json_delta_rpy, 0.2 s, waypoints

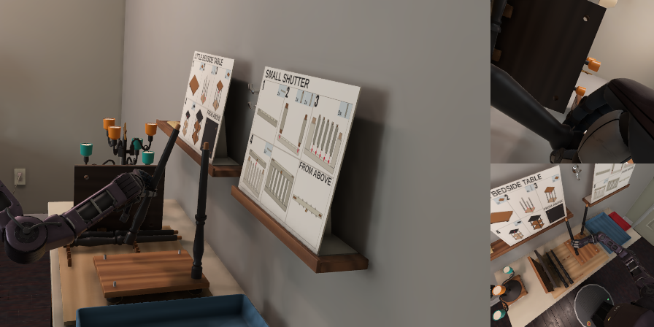R 571 -148 251, 87 34 -35, -31 94 14, 19, tips 14 23 104, 18 52 105, 3 56 105, -10 52 102, -23 51 92. Base. Camera 66 -1574 707, 48 85 -23, 88 -47 9

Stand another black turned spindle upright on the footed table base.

{"arm": {"position": {"x": 32.3, "y": -16.7, "z": 3.3}, "rotation": {"roll": 0.5, "pitch": -10.6, "yaw": 1.0}, "grip": 0.05, "thumb": {"thumb_x": -0.1, "thumb_y": 25.5, "thumb_z": -9.8}, "index": {"index_x": -1.1, "index_y": -12.3, "index_z": -4.0}, "middle": {"middle_x": 0.3, "middle_y": -6.4, "middle_z": -2.2}, "ring": {"ring_x": 0.4, "ring_y": -4.8, "ring_z": -1.8}, "little": {"little_x": 0.4, "little_y": -0.9, "little_z": -0.2}}}
